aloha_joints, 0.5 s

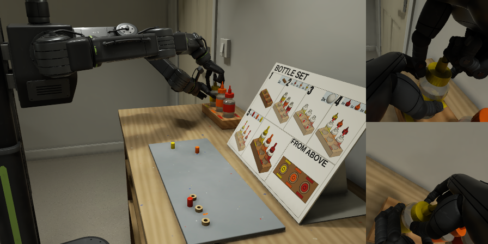R joints 94 -2 -101 45 64 -76 80, 691 -12 120, 0 0 -100, 89 -45 0, 22, tips 16 16 104, 13 62 106, 5 38 53, -8 34 48, -18 34 43. L joints 95 -1 -126 71 -140 71 4, 689 -10 80, 75 -33 -57, -40 -92 1, 38, tips 14 -14 104, 20 -65 105, 6 -66 105, -9 -36 47, -18 -35 42. Torso joints 695. Base. Camera 3 -1088 406, 42 85 -33, 89 -45 0
[1.664, -0.020, -2.197, 1.240, -2.446, 1.243, 0.074, 0.48, 0.014, -0.014, 0.104, 0.020, -0.065, 0.105, 0.006, -0.066, 0.105, -0.009, -0.036, 0.047, -0.018, -0.035, 0.042, 1.638, -0.034, -1.764, 0.794, 1.120, -1.321, 1.389, 0.27, 0.016, 0.016, 0.104, 0.013, 0.062, 0.106, 0.005, 0.038, 0.053, -0.008, 0.034, 0.048, -0.018, 0.034, 0.043, 0.695, 0.000, 0.000, 0.000]

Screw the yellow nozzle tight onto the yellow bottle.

[1.661, -0.021, -2.197, 1.234, -2.445, 1.239, 0.072, 0.29, 0.017, -0.054, 0.087, 0.018, -0.043, 0.100, 0.005, -0.044, 0.098, -0.009, -0.036, 0.047, -0.018, -0.035, 0.042, 1.569, 0.215, -1.592, 0.963, 1.419, -0.924, 0.272, 0.33, 0.013, 0.013, 0.105, 0.013, 0.066, 0.106, 0.005, 0.037, 0.061, -0.008, 0.035, 0.054, -0.017, 0.033, 0.049, 0.694, 0.000, 0.000, 0.000]
